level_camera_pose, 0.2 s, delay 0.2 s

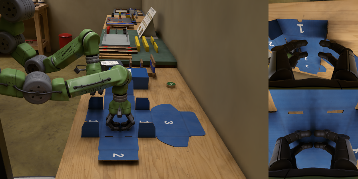R -38 608 894, 2 100 0, -100 2 -5, 4, tips 18 -11 126, 18 9 125, -18 9 125, -18 -9 126. L -150 500 1016, 15 97 -19, -2 20 98, 29, tips 18 22 131, 18 -22 131, -18 -22 131, -18 22 131. Base. Camera 603, 2 42 91, 100 -4 0
R490652473502600500400502495004t500500500i500500500m500500500r500500500 L463625504515597481498520598029t500500500i500500500m500500500r500500500 B500500500

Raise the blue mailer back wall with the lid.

R489656473500600500400500495015t500496505i500506505m500507505r500494505 L443631502517597482499519598029r500500499
